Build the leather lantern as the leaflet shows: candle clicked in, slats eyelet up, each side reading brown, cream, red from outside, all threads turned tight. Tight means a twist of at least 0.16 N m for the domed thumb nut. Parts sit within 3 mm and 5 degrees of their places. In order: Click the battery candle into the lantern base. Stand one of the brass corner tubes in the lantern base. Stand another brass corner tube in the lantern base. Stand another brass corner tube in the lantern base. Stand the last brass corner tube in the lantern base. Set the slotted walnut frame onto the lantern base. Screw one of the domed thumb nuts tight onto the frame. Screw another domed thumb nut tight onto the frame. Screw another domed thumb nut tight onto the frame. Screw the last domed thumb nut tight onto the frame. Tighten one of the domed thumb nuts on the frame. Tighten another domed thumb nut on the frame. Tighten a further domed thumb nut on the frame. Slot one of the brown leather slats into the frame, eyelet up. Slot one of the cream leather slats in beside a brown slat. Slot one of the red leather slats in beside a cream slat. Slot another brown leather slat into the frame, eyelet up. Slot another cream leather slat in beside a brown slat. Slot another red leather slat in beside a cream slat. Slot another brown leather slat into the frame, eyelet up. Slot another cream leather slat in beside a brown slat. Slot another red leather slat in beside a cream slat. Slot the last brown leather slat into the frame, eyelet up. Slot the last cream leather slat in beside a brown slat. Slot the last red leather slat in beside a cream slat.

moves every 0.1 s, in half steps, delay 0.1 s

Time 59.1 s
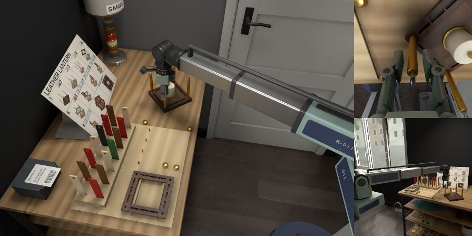C547 R489700474499600500518500598030e509643459

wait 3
R500474500
R499448498
R499414487
R497398469500500500516
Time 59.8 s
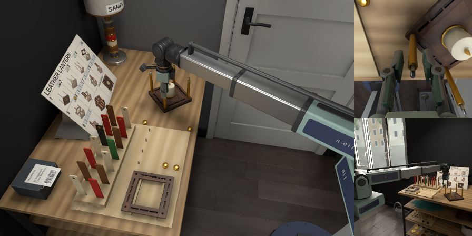C547 R489696474499600500518500598030e509640458

R493418431
R490450392
R487486366
R486506354
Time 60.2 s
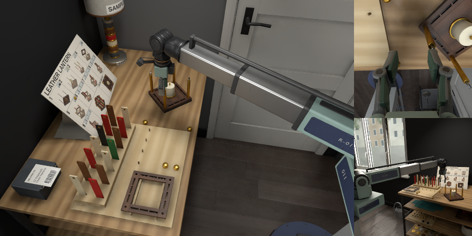C547 R488684463499600500518500598046e509628450

R487516351499502498500
R487518351
R487518351
R487518351
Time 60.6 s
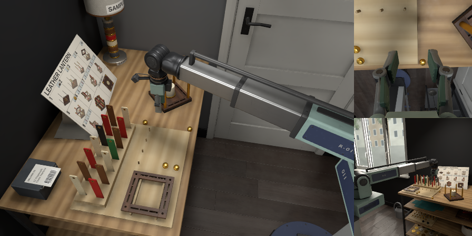C547 R485686436500600500519500598046e507630424

R487518351
R487520351
R485522352
R485526352
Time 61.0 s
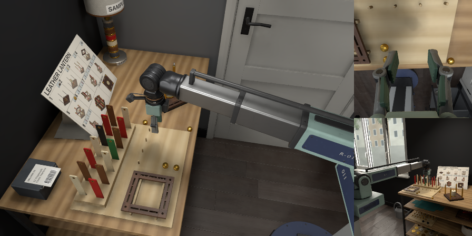C547 R483689415500600500519500598046e506632408

R486534354
R487546358
R490564373
R490580392
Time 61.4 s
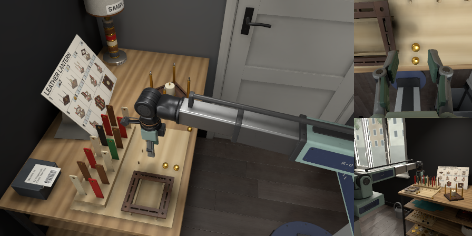C547 R481695392500600500519500598046e505637387

R493584426
R496574457
R499550484
hold
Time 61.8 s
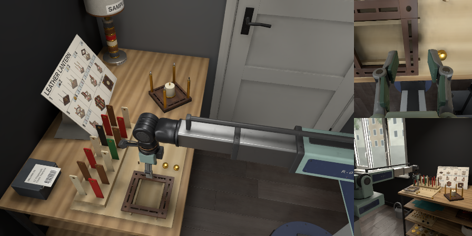C547 R480707380500600500519500598046e504648375

hold
hold
hold
R500520500
R502542499
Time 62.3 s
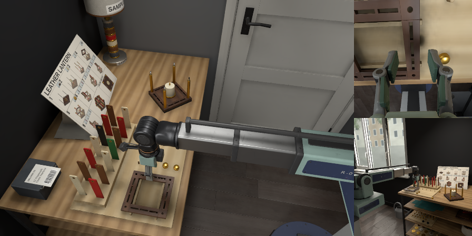C547 R480709380500600500519500598046e504651374

R502558499
R500560500
R500542500
R500524500
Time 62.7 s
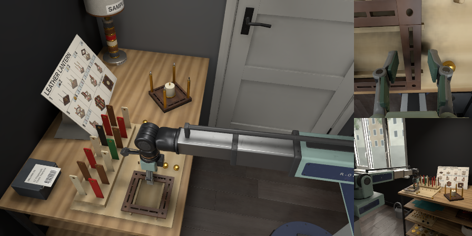C547 R480719380500600500519500598046e504659374

hold
R501502502500500500469
hold
hold
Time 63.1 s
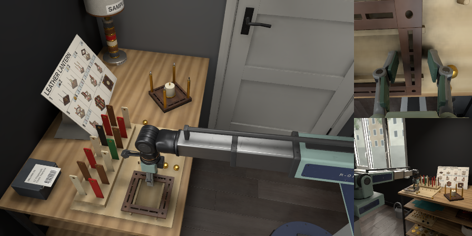C547 R480720380500600500519500598041e504660374

R500500500
hold
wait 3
R500476500
R500452504
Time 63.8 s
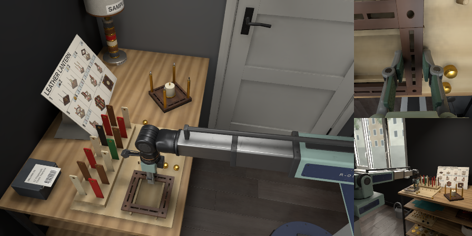C547 R480720380500600500519500598026e504659374

R501422528500496500500
R503408556500490500500
R502408587500486500500
R502420610500482500500
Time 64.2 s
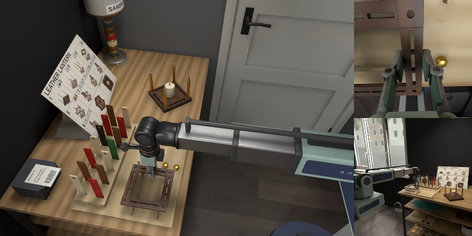C547 R480710383500600500517500599026e504651377

R503438627500480500500
R504450635500478500500
R506460639500478500500
R506464642500476500500
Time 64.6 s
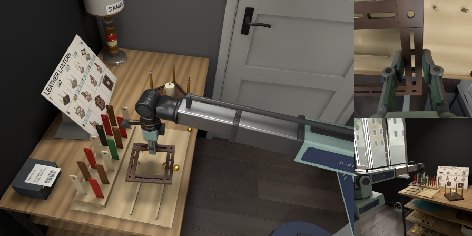C547 R481698405500600500505500600026e504640399

R506468642502476499500
R504472643502476499500
R504472643502478499500
R504472643500478500500
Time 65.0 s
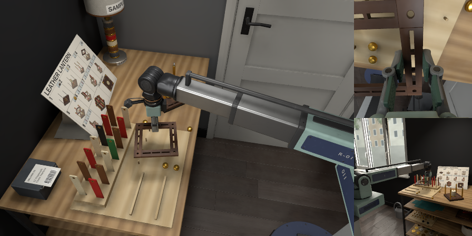C547 R482693425500600500493500600026e504636414

R505470644500478500500
R507470643500476500500
R507472643500476500500
R506472642500476500500
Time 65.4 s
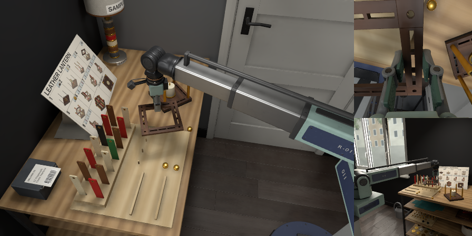C547 R483688450500600500479500598026e504631440

R504472643500478500500
R504470643500478500500
R504470643501478502500
R504470643501476502500
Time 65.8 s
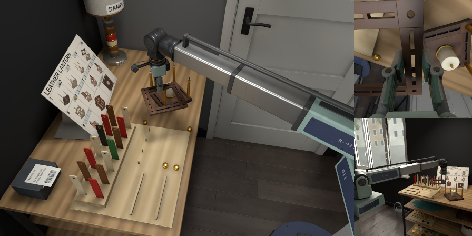C547 R484684471500600500468501595026e503628456

R504472643500476500500
R506476642502476499500
R505494637500478500500
R505512625500480500500
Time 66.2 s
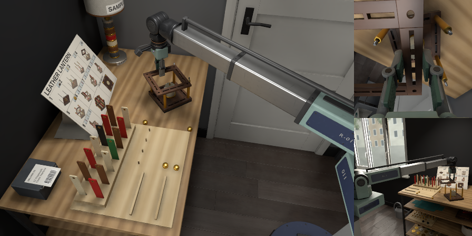C547 R485679496500600500454500589026e503624482

R504534590500486500500
R502546551
R500538519
R500522504
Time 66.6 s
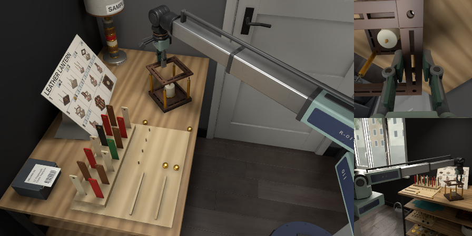C547 R485684510500600500447500585026e503629493

hold
hold
hold
hold
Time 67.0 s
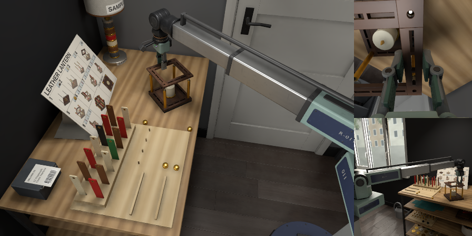C547 R485686511500600500447500585026e503630493

R500504500
R500512500
R500518500
R503516498
R506512498
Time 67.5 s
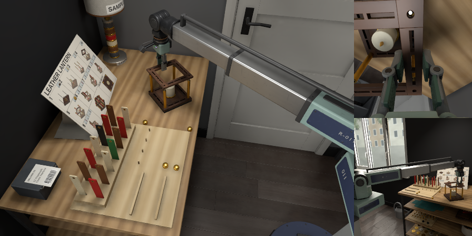C547 R485688511500600500447500585026e503631493

hold
R504502500
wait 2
R500504500
R496508500
R493510500
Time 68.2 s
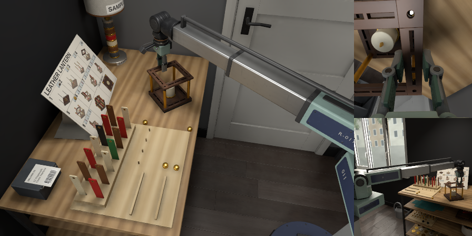C547 R486689510500600500447500585026e503633493

R491510501
R497512499
R503516501
R504516500
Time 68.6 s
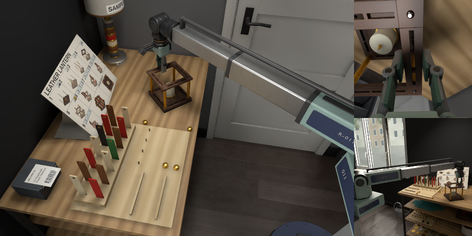C547 R485691511500600500447500585026e503635493

hold
hold
hold
hold
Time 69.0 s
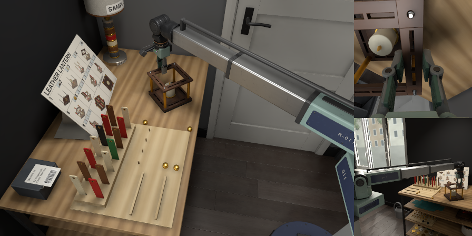C547 R485692510500600500447500585026e503636493

R500502500500500500517
hold
hold
hold
hold
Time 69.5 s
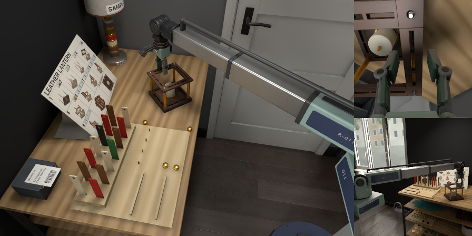C547 R485692510500600500447500585044e503636493

hold
R500476500
R498452497500498500494
R492426477500490500500
R485420450500480500500
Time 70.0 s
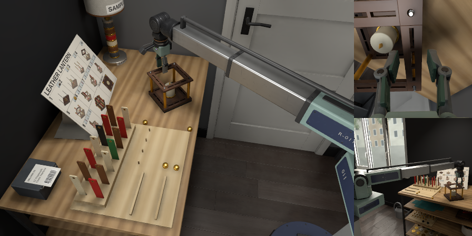C547 R485688510500600500447500585044e503633493

R474442419500468500500
R468470399500458500500
R464504385500452500500
R462524382500450500500
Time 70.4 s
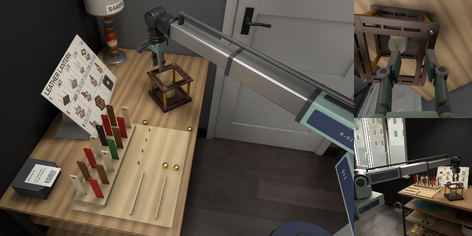C547 R481679498500600500433500574038e500624483

R462538379500450500500
R462548382500450500500
R462556382500450500500
R462564382500452500500
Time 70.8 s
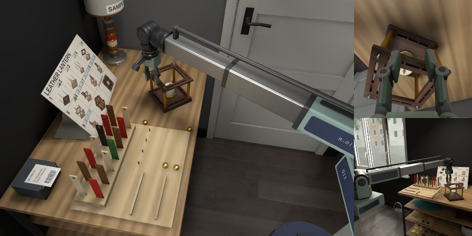C547 R474687476500600500413500549038e494631461

R465576387500454500500
R467588393498456501500
R471602411498462501500
R479610430498470501500
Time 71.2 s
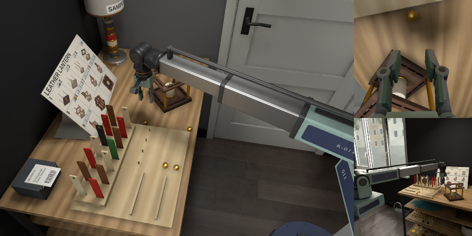C547 R469698461500600500404500529038e491639449

R486600457500482500500
R495582477
R497550492
hold
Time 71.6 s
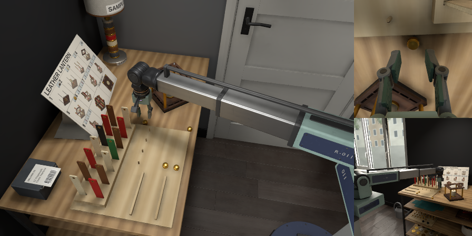C547 R467713454500600500402500518038e488653441

hold
hold
hold
R500516500
R500532500
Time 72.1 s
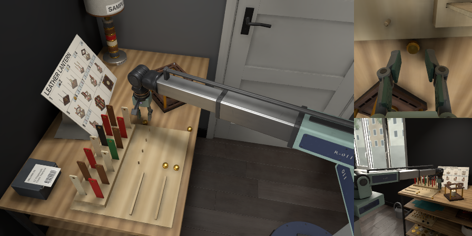C547 R467715453500600500402500518038e488656441

R500546500
R500546500
R500534500
hold
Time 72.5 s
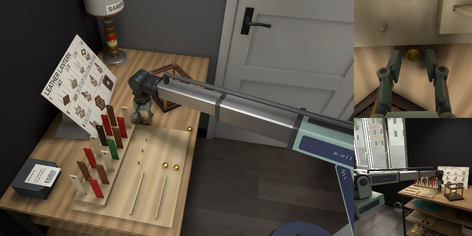C547 R467722453500600500402500519038e488662441

hold
R500502500500500500474
hold
hold
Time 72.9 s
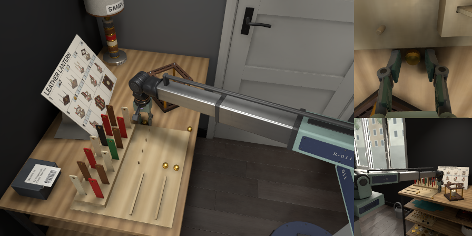C547 R467723454500600500402500519037e488663441

hold
hold
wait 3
R500476500
R501448502500498500500
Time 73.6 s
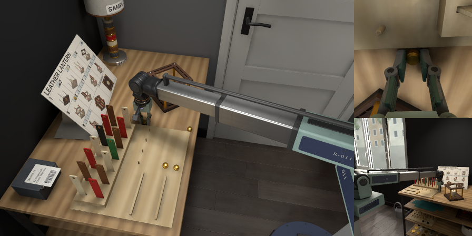C547 R467723454500600500402500519022e488663441

R504408507
R508382516500494500500
R516368532500490500500
R525368550500484500500
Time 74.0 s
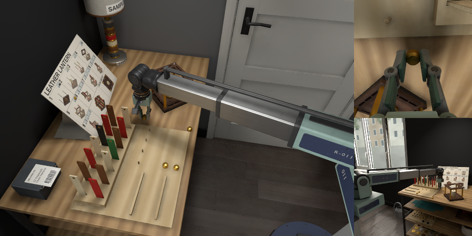C547 R467709455500600500401500517022e489648442

R536382574500480500500
R545400592500474500500
R553422608500468500500
R558442620500464500500
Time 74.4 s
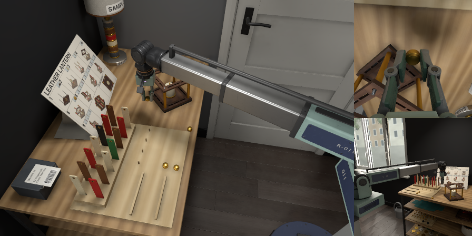C547 R472692464500600500400500507022e493636450

R563456626500462500500
R563464631500462500500
R564466632500462500500
R566466631500462500500
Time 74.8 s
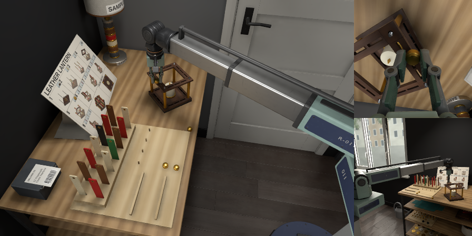C547 R483683487500600500401500484022e504627473

R565466630502462499500
R564470628502462499500
R560486623502464499500
R556506612500468500500
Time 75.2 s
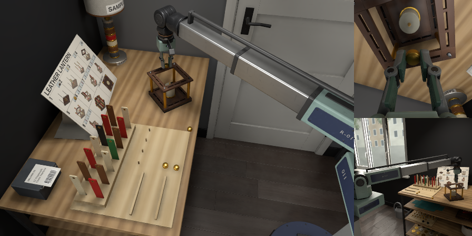C547 R492678505500600500406500466022e510623487

R538532578500478500500
R521546544
R508540516
R502524503
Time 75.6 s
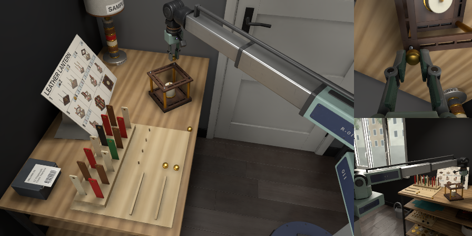C547 R500681519500600500412500453022e516626501

hold
hold
hold
R499502498
R499504498
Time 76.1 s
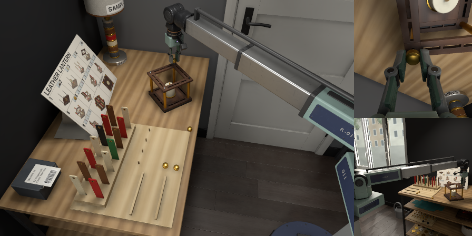C547 R500684520500600500412500453022e517629501

R499510498
R499516498
R499518498
R500516500500506500500
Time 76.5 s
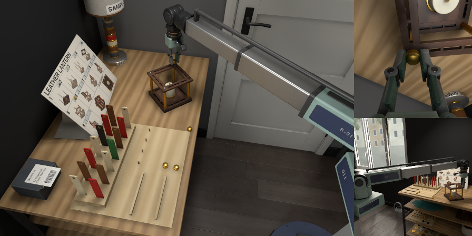C547 R500686520500600500412500453022e516630501

R500510500500546500500
R500504500500590500500
R499504498500628500500
R499504498500644500500
